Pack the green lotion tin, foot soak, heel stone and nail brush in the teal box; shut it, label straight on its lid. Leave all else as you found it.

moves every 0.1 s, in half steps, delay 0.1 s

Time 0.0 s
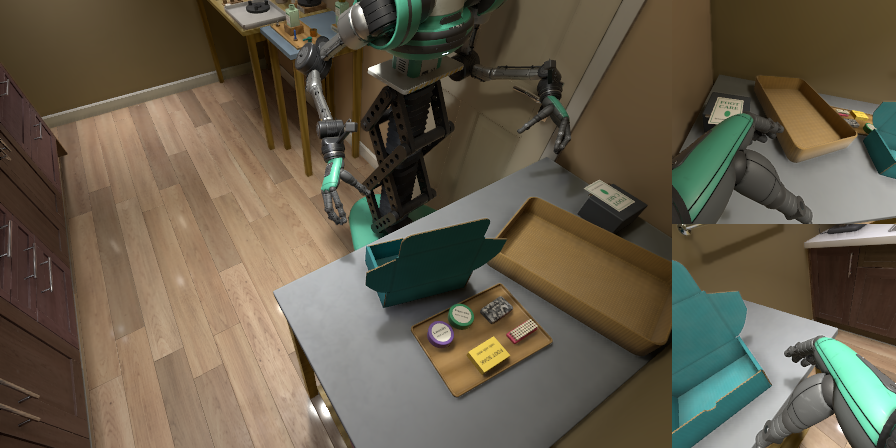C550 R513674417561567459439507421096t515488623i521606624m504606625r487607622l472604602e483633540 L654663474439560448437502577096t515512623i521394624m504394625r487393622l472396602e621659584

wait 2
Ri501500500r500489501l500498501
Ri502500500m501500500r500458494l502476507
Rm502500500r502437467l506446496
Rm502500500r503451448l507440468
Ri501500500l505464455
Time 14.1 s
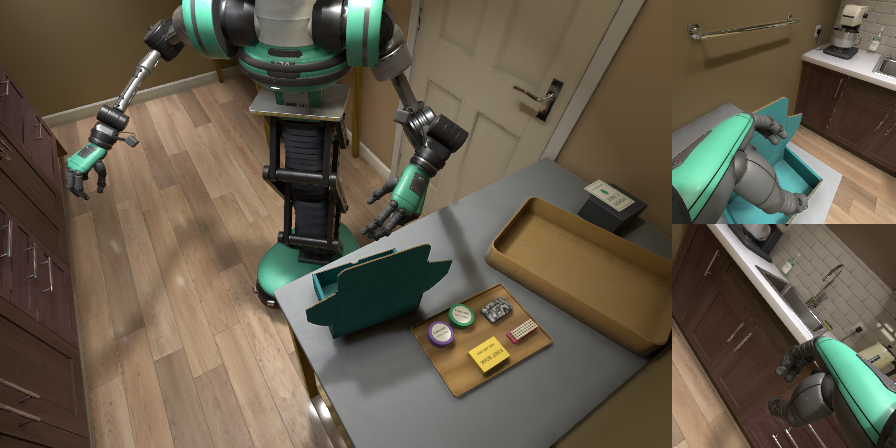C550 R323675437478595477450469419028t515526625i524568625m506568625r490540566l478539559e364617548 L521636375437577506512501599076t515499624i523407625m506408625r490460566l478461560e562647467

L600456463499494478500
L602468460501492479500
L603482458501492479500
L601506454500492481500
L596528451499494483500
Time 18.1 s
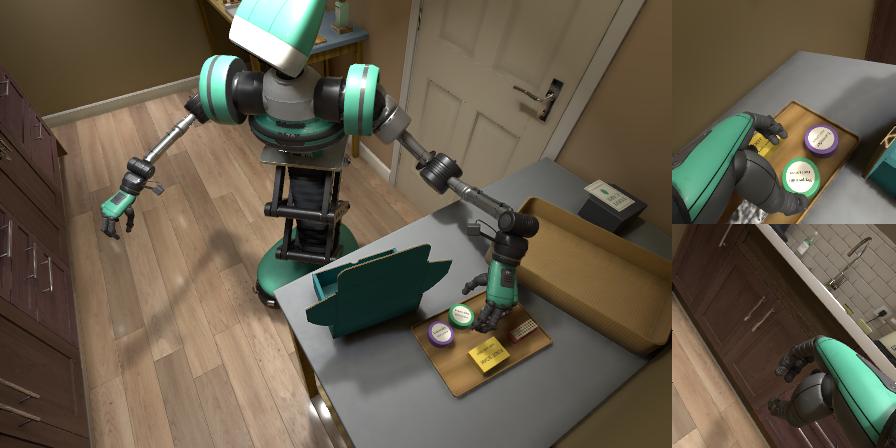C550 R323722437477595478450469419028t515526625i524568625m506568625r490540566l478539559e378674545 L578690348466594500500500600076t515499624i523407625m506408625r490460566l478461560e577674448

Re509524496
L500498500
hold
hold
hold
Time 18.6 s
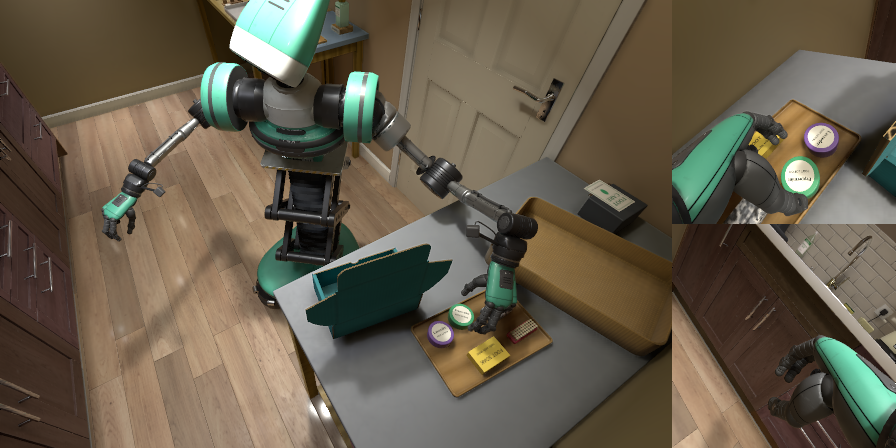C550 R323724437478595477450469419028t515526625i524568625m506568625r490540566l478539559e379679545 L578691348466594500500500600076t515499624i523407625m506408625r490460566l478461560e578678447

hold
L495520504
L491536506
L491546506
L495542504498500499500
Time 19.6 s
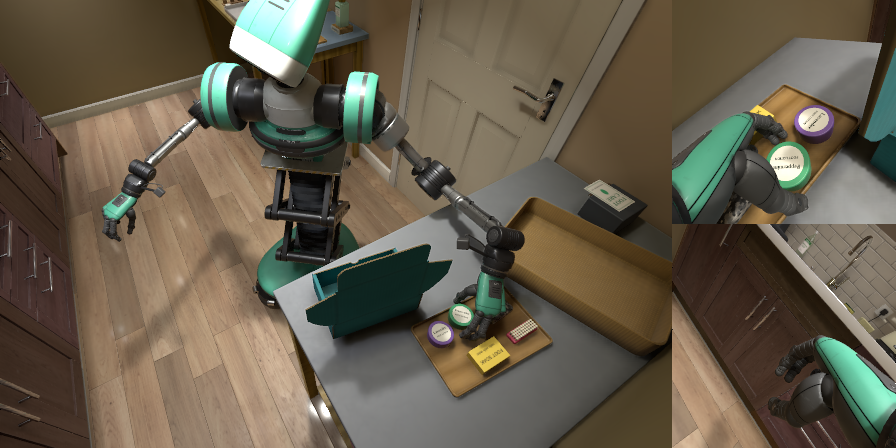C550 R323724437478595477450469419028t515526625i524568625m506568625r490540566l478539559e379680545 L576703349467594500500501600077t515499624i523407625m506408625r490460566l478461560e575683451

Lm501499500
hold
L500502500
L500500500
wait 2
Li500507500m500506500
Li500513500m500511500
Li500513500m499512500
Li500507500m499512500
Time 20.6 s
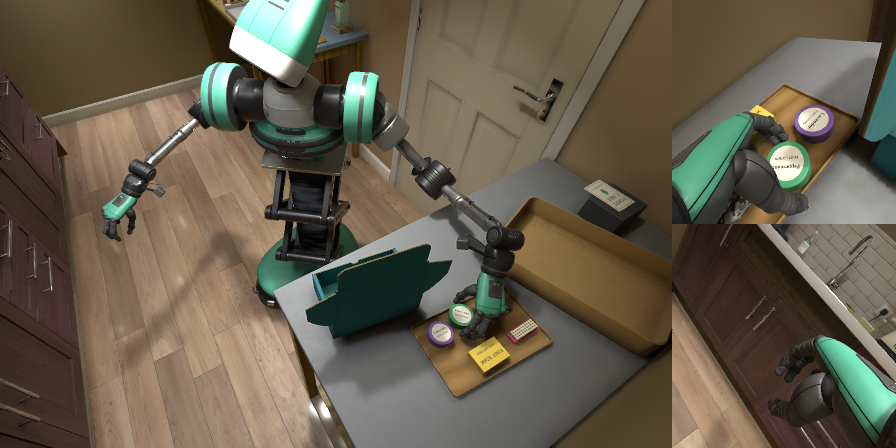C550 R323724437478595477450469419028t515526625i524568625m506568625r490540566l478539559e379680545 L576703349467594500500500600071t516500624i523414625m507413625r490460566l478461560e575683451

Li500505500m500505500
L500500500i500501500m500501500
Lt500494500i500501500m500500499r500500499l501500499
Lt500492501i500502500m500502500r500500497l501500498
L500490500t500491501i500503500m500503500l501500497
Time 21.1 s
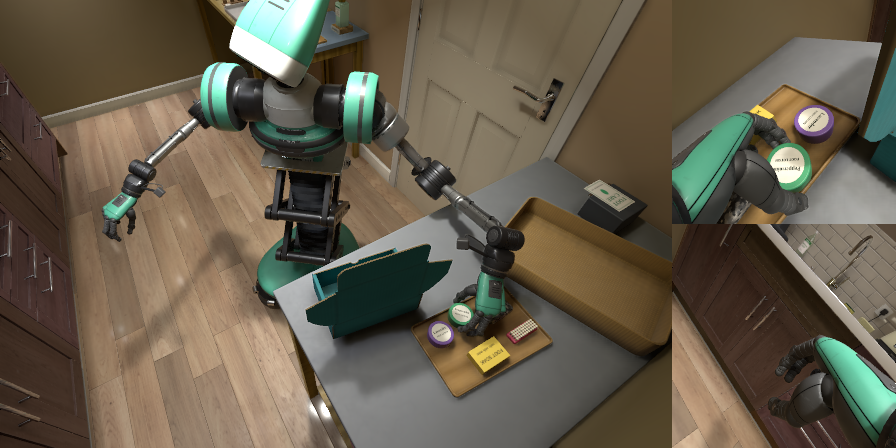C550 R323724437478595477450469419028t515526625i524568625m506568625r490540566l478539559e379680545 L576703349467594500500500600060t516498624i523422625m506422625r490460566l479461559e575683451

L500474500t499492500i500503500m500503500r500500497
L501464498t499493500i500503500r500499497l500500498
Lt500493500i500505500m500505499l500500498
L500490500t501491500i500507499m500506499r500499497l500499498
Lt501489500m500507499l501499498
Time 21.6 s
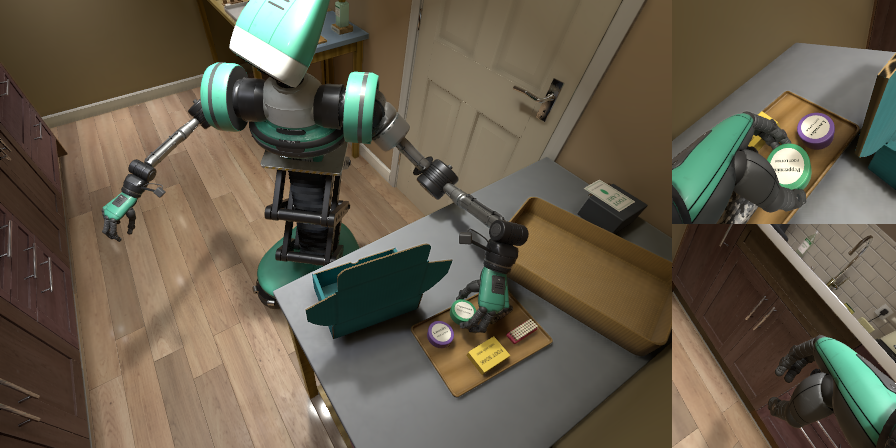C550 R323724437478595477450469419028t515526625i524568625m506568625r490540566l478539559e379680545 L576698349467594500500500600054t515494625i524425626m506424625r490459561l479461555e576682450

Lt501487500i499507499r500499497l501499498
L501486498t501487499l500499498
L504466498m500506498r500499498
L505434496498498499500
L507412497499498497500r500499498l500499498
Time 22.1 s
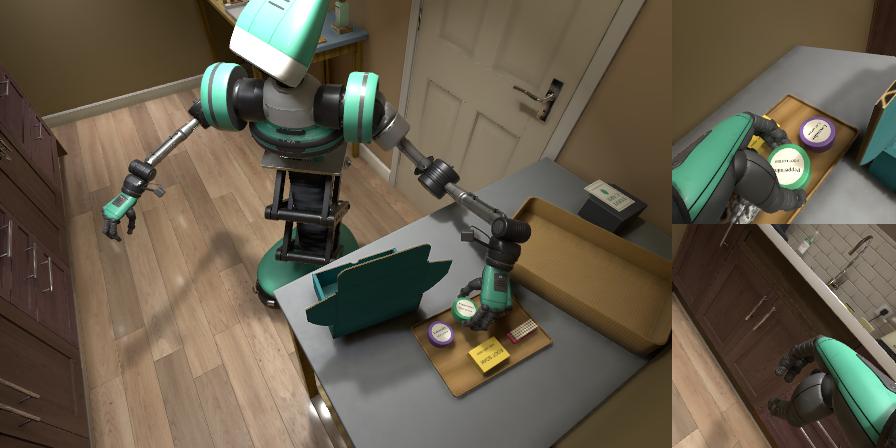C550 R323724437478595477450469419028t515526625i524568625m506568625r490540566l478539559e379680545 L577694349467594500500500600053t515493624i524425625m506425625r490458558l478459552e577680449

L507392497498498496500
L506386501
L500386507498498499500
L497388517498498499500
L485394533497498498500t502487500
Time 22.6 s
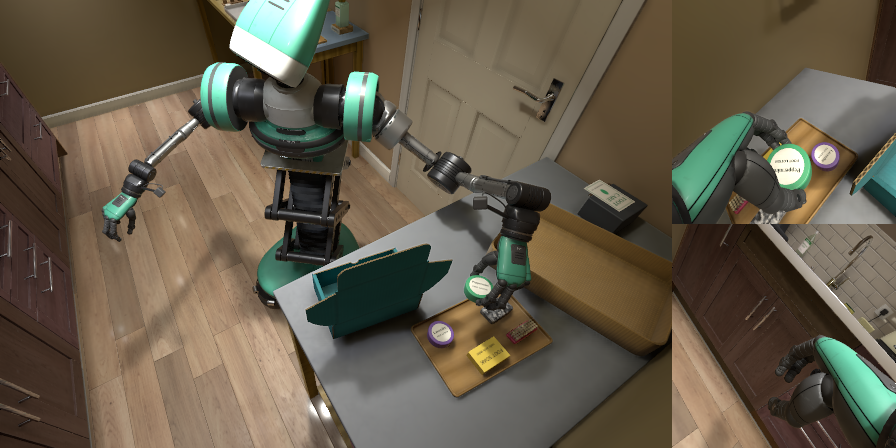C550 R323724437478595477450469419028t515526625i524568625m506568625r490540566l478539559e379680545 L578668349469595498498502600053t515493624i524425625m506425625r490457556l478458551e581670444

L472402549
L457422565497502501500
L446442577498504503500
L434466581500504504500e505518526
L424484578500504504500e514514542
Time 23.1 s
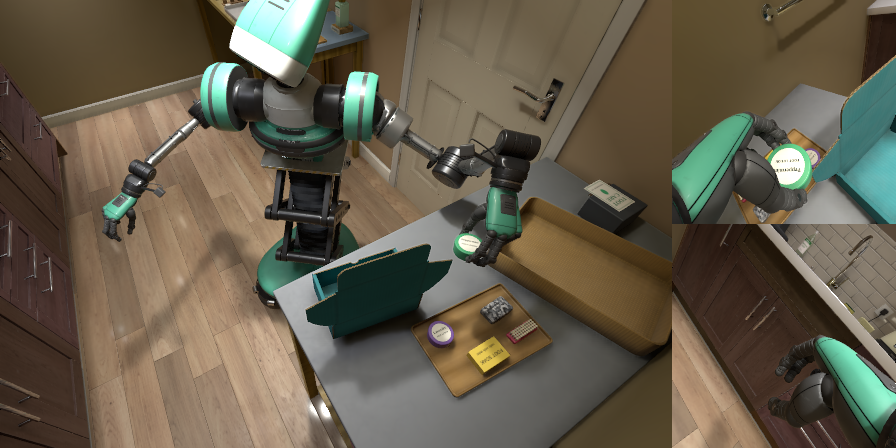C550 R323724437478595477450469419028t515526625i524568625m506568625r490540566l478539559e379680545 L568648364469595495499505600053t517494625i524425625m506425625r490457556l478458551e584666445

L411504568502504504500e510518541
L404522556502504504500e496530526
L399534539502504504500
L398546522
L397552503503502502500
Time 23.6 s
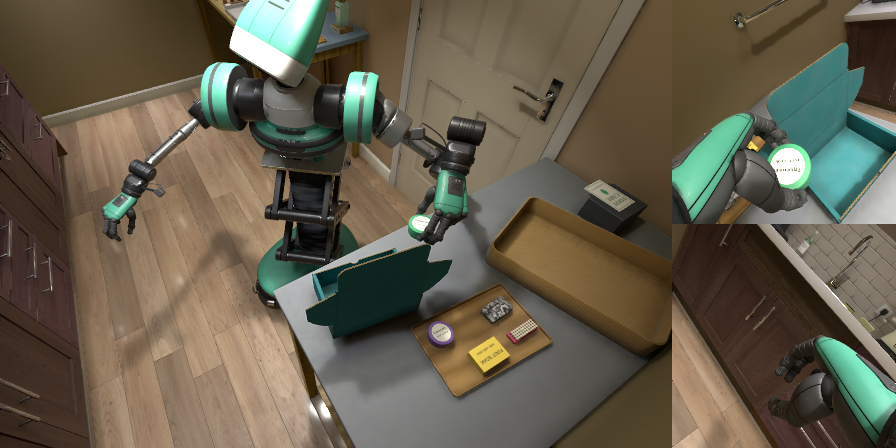C550 R323724437478595477450469419028t515526625i524568625m506568625r490540566l478539559e379680545 L545651378467594496501505600053t517494625i524425625m506425625r490457556l478458551e584672452

L400556490
L405558479503500502500
L407560471
L410562463502498501500
L412562460502498501500
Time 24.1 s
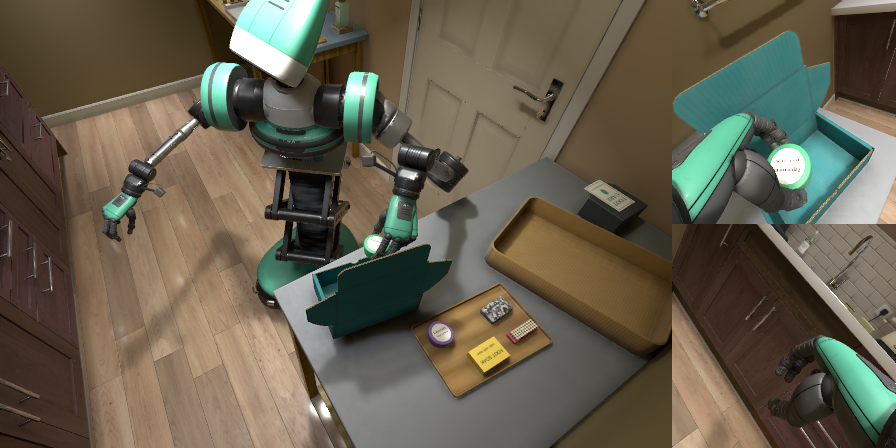C550 R323724437478595477450469419028t515526625i524568625m506568625r490540566l478539559e379680545 L521666374467594499501502600053t517494625i524425625m506425625r490457556l478458551e582674450

L418562457
L423564457500498500500
L438558464501498498500
L456546473
L477528484
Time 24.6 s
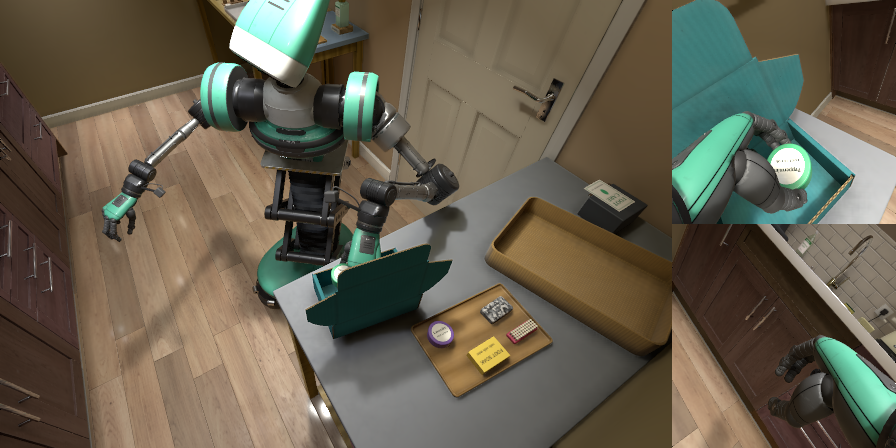C550 R323724437478595477450469419028t515526625i524568625m506568625r490540566l478539559e379680545 L503680364467594500500500600053t517494625i524425625m506425625r490457556l478458551e574677440

L493512493t499487500
L498502499
hold
hold
L503516502
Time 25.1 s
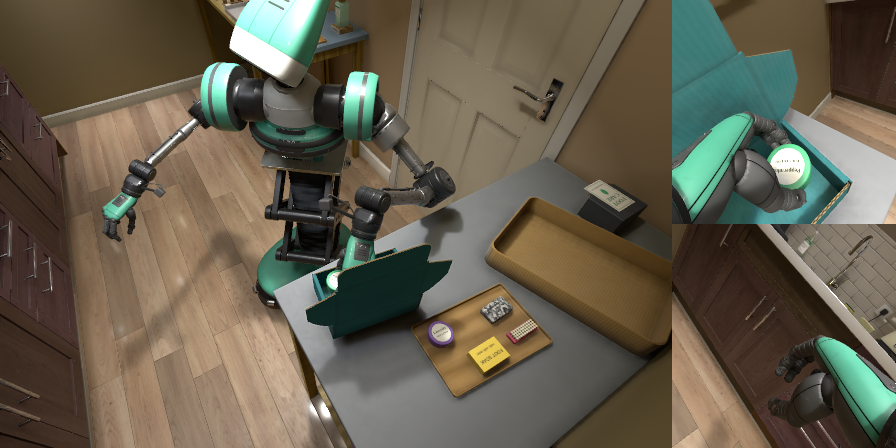C550 R323724437478595477450469419028t515526625i524568625m506568625r490540566l478539559e379680545 L501683363467594500500500600053t515494625i524425625m506425625r490457556l478458551e571679439

L504534505t501486500
L506558506
L502568504
L501566503
L501554503
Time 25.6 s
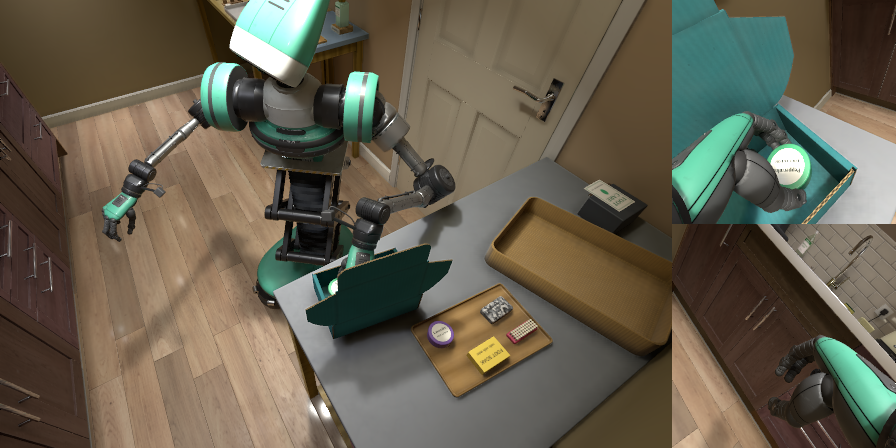C550 R323724437478595477450469419028t515526625i524568625m506568625r490540566l478539559e379680545 L501695364467594500500500600053t516493625i524425625m506425625r490457556l478458551e573682444

L502540501
L502530501
L500516500
hold
hold
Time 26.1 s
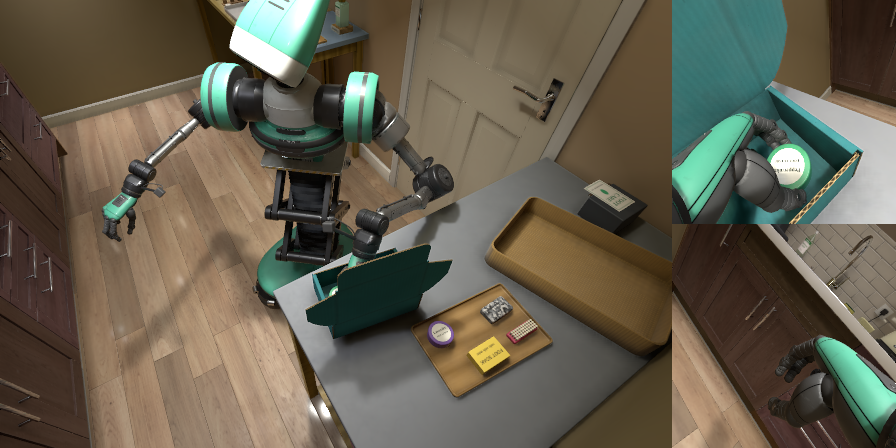C550 R323724437478595477450469419028t515526625i524568625m506568625r490540566l478539559e379680545 L501703364467594499500501600053t516493625i524425625m506425625r490457556l478458551e573684448

Lt501490500i499505499m500504499
L500498500t500497500i500502500m500502500
L500496500t500501500i500499500m500499500
L500492500t500501500i500499500m500499500
L500476500t500501500i500498500m500498500
L502456501t500502500i500498500m500498500
L507436504500502500500t500506500i500493500m500493500r500501502l500501501
